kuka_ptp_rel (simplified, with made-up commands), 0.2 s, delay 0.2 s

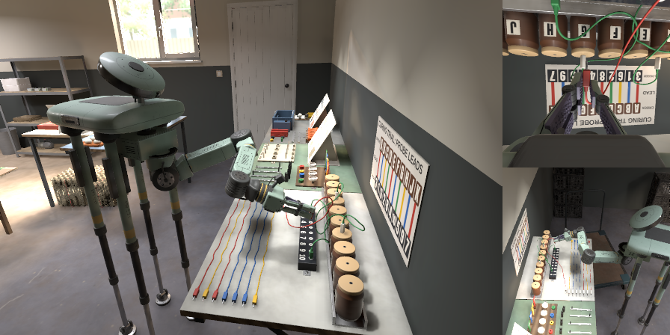R joints -49 107 88 117 -38 -90 83, 854 21 1007, 83 41 -37, -44 90 0, 11. Torso joints 601. Base. Camera 1137 -781 1501, -49 79 -38, 86 51 -3

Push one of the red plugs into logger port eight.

PTP_REL {A1 0.22, A2 -2.83, A3 6.38, A4 0.98, A5 9.27, A6 -0.95, A7 -4.25}
GRIP(0.1)
